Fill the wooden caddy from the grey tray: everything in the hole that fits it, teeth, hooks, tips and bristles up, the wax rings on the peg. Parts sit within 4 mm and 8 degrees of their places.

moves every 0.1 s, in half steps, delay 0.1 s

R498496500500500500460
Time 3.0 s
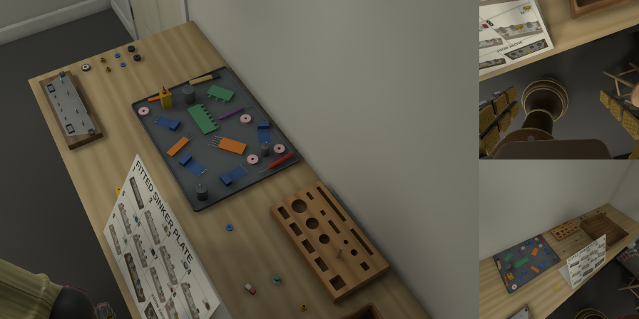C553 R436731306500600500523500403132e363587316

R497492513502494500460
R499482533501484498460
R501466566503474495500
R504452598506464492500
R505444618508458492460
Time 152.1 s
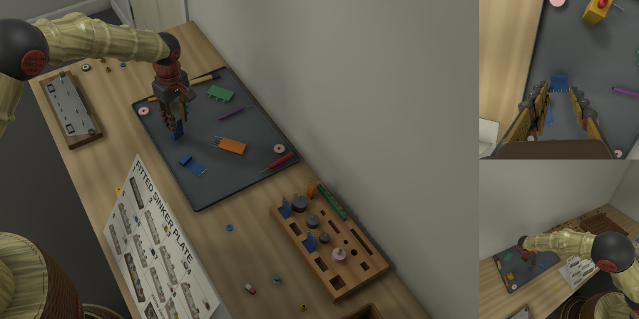C553 R449764483501600501570498572037e396635412

R548474423500596502500
R551478420500596502500
R555478419500596500500
R557480417500594500500
R559480417500594500500
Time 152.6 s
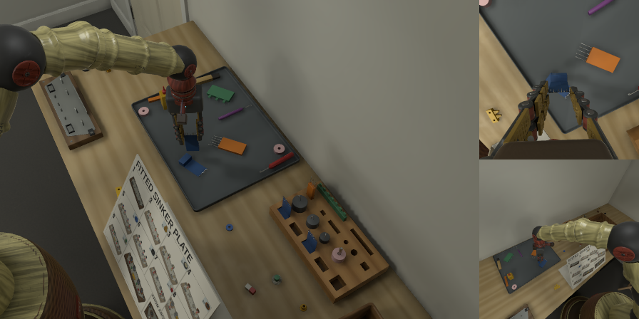C553 R461759464500600502600500496037e400629400

R561482416500596502500
R563482418500596500500
R565482417498596500500
R565484417498596500500
R567484417500596500500
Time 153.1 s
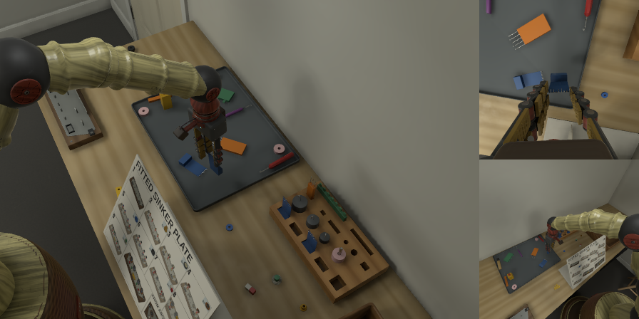C553 R477755443501600502563501422037e405627390

R567486417500594500500
R569486416500594500500
R569488418500596500500
R570488420500596500500
R572490422500596500500
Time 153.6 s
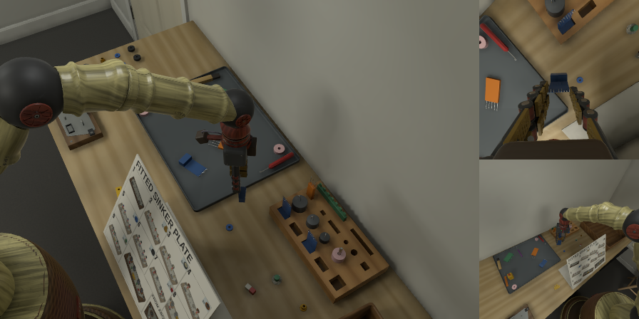C553 R496752423501600502483502402037e414629380

R572490422500594498500
R572492422500594498500
R573492424500596500500
R573494427500596500500
R574496429500596500500
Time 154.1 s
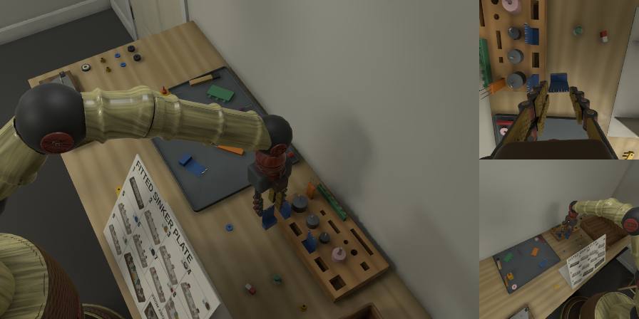C553 R515751403501600501414501448037e424635372

R574500431500594498500
R575500435500594498500
R575504442500596498500
R575508450500596500500
R571516461500594500500
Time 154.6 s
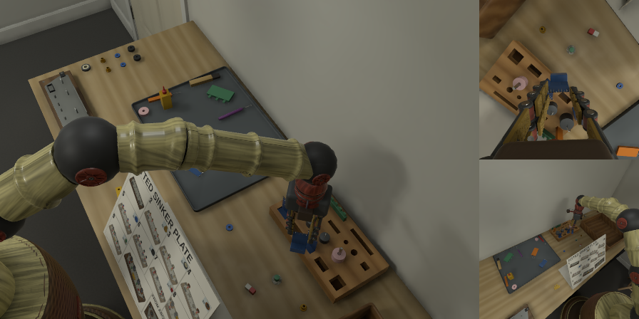C553 R535752386501600500405501530037e436647366

R566518474501588498500
R548518487500570498500
R530510497500548498500
R511506502500524498500
hold
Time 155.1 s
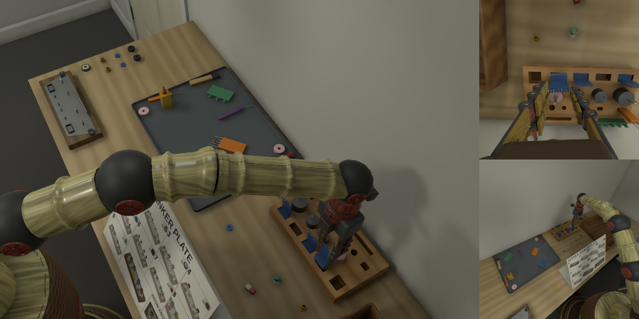C553 R550757380500600500445500584037e447664363

hold
hold
hold
hold
hold
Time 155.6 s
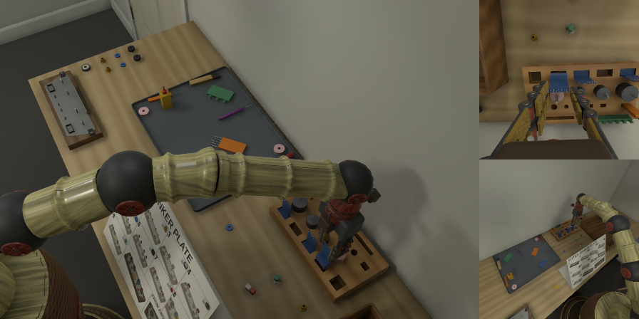C553 R550757381501600500448500585037e447664364

hold
hold
R496500499
R495506497500502500500
R495512497
R497514497
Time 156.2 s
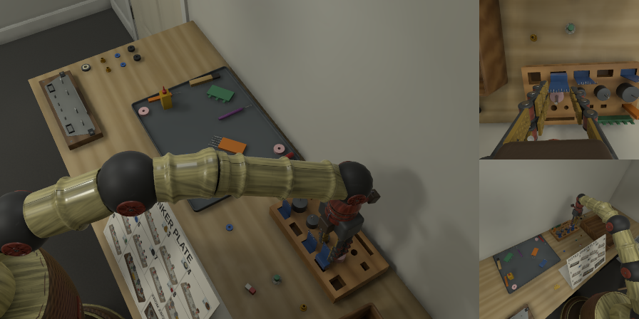C553 R550758381501600500449500586037e448664364

R498512499
R496508499
R496502499
hold
hold
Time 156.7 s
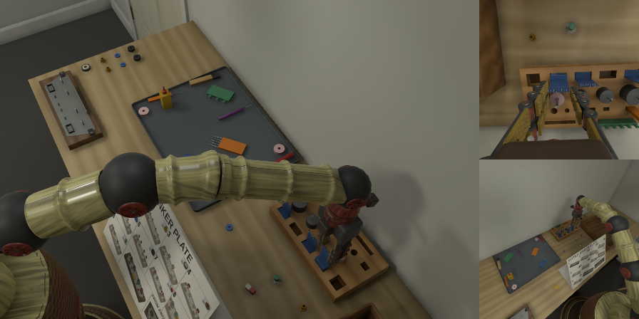C553 R550761381501600500449500586037e448665364

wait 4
R496506499
R496516499
R496520499
R498514499500500500510
R498506499500500500509
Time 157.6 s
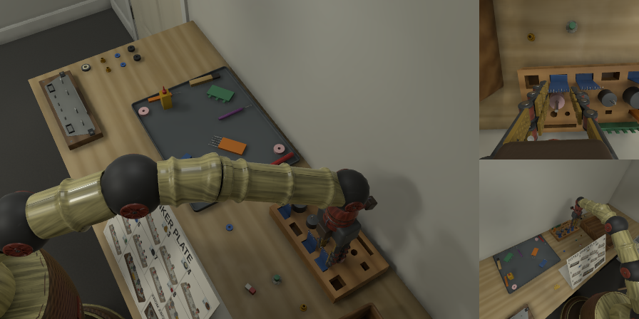C553 R550765381501600500449500586037e448666364

hold
hold
hold
hold
hold
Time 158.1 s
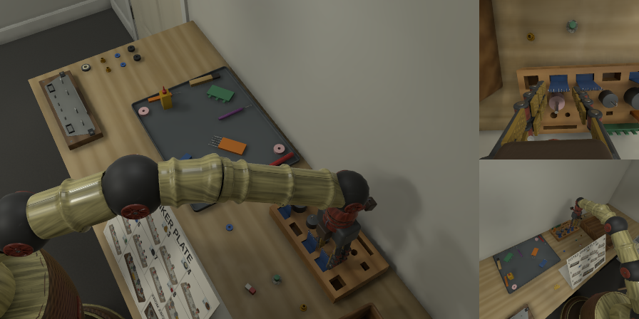C553 R550766381501600500449500586046e449667364

hold
R498480499
R494462501500498500500
R488436509500490498500
R475428524500480500495
R453434554500466500500
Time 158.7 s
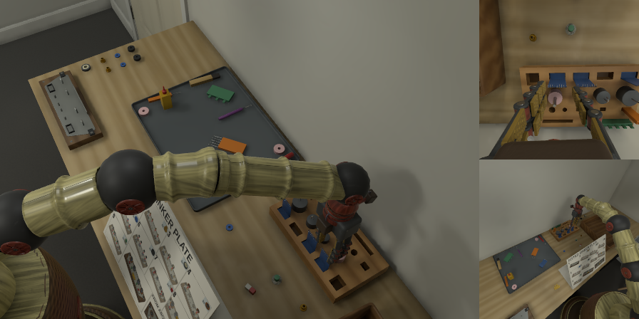C553 R549758382501600500445501583046e447664364

R432454579500454500500
R417474595500448500500
R413482600500448502500
R411490603500450502500
R413490602500452502500
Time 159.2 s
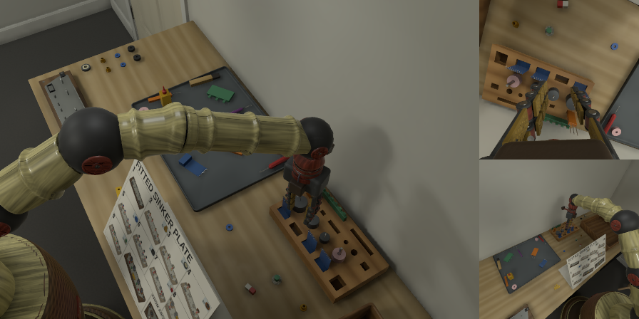C553 R530749404502600500416501554041e435647373

R413492602500452502500
R413492602500454502500
R411494603500454502500
R411494603502454501500
R413496600502454501500
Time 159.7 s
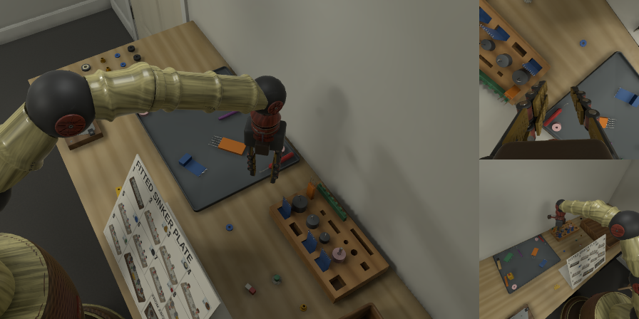C553 R508748431501600500401501515041e422638384

R413496600500456502500
R413498602500456502500
R413498602502456501500
R413500602502458501500
R413500600502464501500
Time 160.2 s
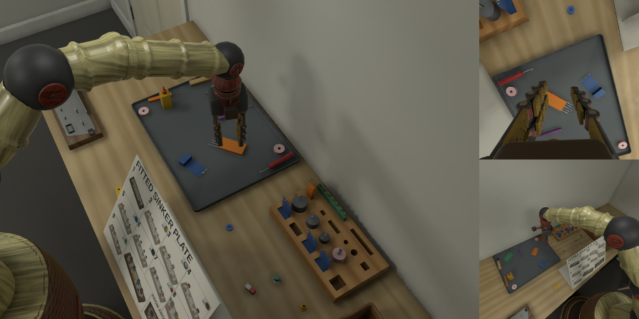C553 R486748458501600500403501475041e411635396

R411502601500476502500
R413504602500488500500
R413504602
R413504602
R413506600502500501500
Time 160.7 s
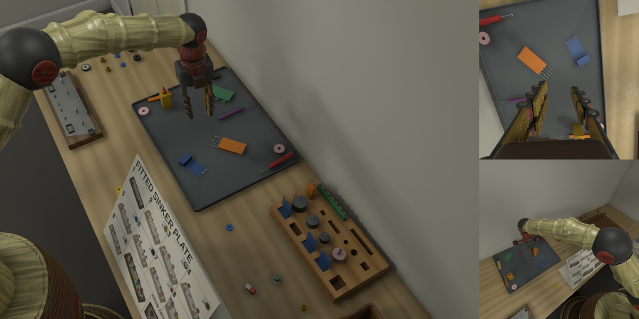C553 R463750485501600500408501460041e401638409

R413510600
R414514600
R416518600
R422524590
R432528578
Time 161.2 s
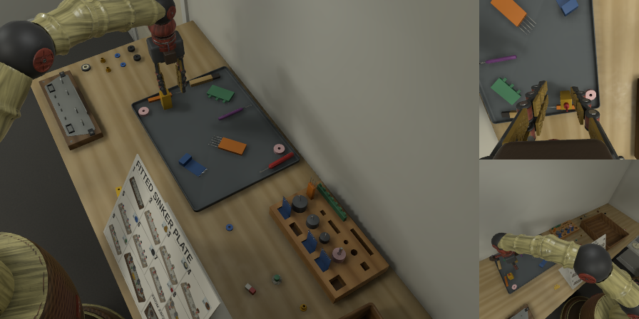C553 R441754511500600500408500460041e393646424

R453526552
R472520529
R490508509
hold
hold
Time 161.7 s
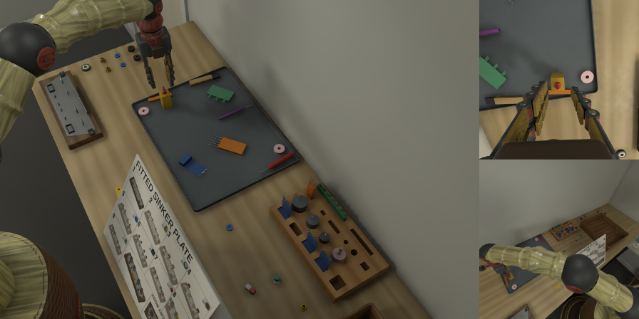C553 R433760522500600500408500460041e389653432

hold
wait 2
R501496496
hold
hold
R498496499
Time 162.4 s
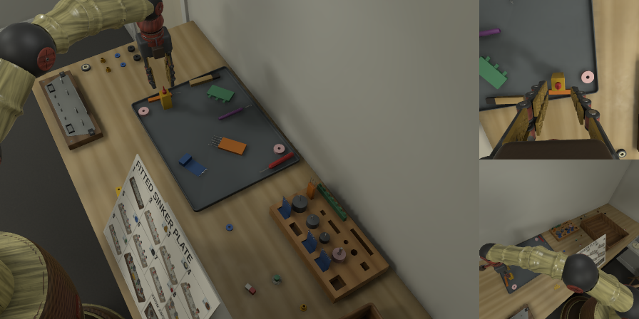C553 R433760522500600501408500460041e389653432

Re507506511
hold
hold
R499502496
R499512496502498500500
R500530498
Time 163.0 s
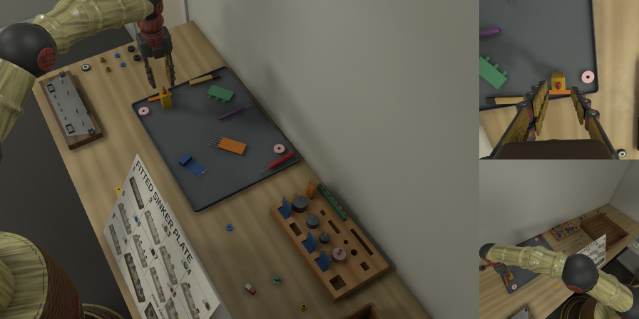C553 R433760522500600501408500460041e389653432

R500542498
R500552498
R500550498
R499542496
R499532496
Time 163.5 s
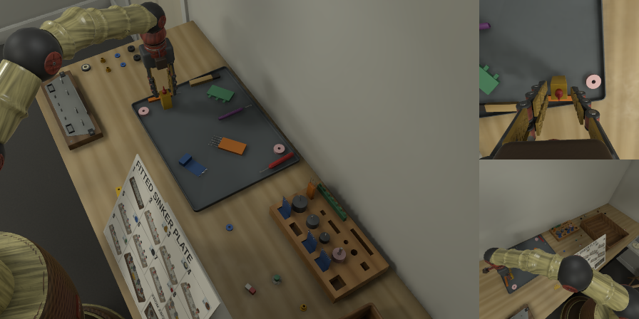C553 R433772522500600501409500460041e390659434

R498518499
R498510499
R498502499
hold
hold
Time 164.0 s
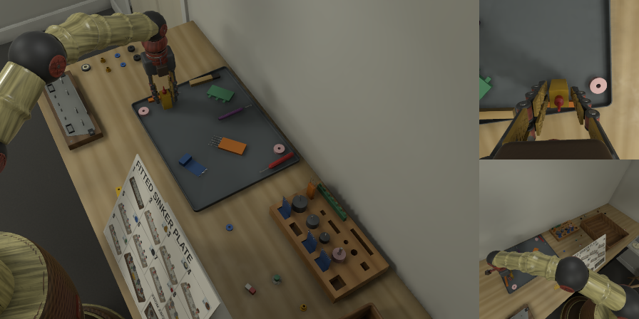C553 R433778522500600501409501460041e391662436

R499496496500500500477
hold
hold
hold
hold
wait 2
